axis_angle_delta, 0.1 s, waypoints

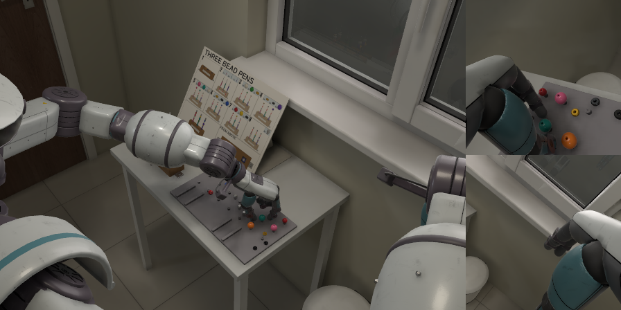R 594 -582 1175, -1 0 -100, 100 0 -1, 119, tips 21 -14 152, 30 130 154, 6 130 155. L 747 -120 754, 3 -3 -100, -69 72 -4, 14, tips 21 -33 153, 23 -82 155, 8 -54 93. Base. Camera -16 -640 1823, 57 47 -67, 64 -77 0

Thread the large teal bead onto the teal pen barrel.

right position: 0.0 0.0 0.0; rotation: -0.11 -0.99 -0.11 0.5
left position: 0.0 0.1 0.0; rotation: 0.61 0.60 0.52 0.4; gripper: 0.9; thumb: 0.0 -0.4 0.0; index: 0.0 0.4 0.0; middle: 0.0 0.0 0.0
base: 0.0 -0.1 0.1
